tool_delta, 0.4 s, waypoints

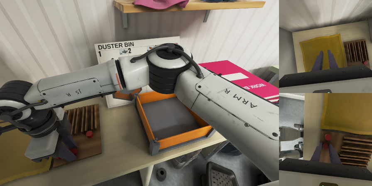R -235 416 156, 0 100 1, -27 -1 96, 30. L -480 274 269, -7 97 24, 96 0 28, 20. Base. Head -15 42. Camera 438, 0 67 74, 100 0 0

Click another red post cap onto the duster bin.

R500500500501500500496 L500500500 B500500500
